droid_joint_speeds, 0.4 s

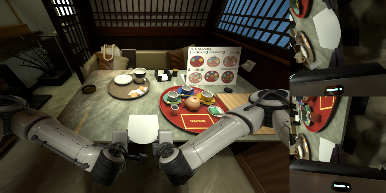R joints 81 23 -117 131 -152 93 30, 403 -80 19, 65 -1 -76, -76 1 -65, 2. L joints 80 25 -115 133 27 -92 26, 403 82 23, 64 -1 -77, -77 1 -64, 1. Torso joints 287. Base. Camera 154 -2 514, 75 -1 -66, -2 -100 0

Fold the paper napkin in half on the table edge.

[0.06, 0.04, 0.09, 0.00, 0.17, -0.06, -0.08, 0.97, 0.06, 0.04, 0.09, -0.01, 0.18, 0.06, -0.08, 0.97, 0.000, 0.000, 0.000, 0.000]
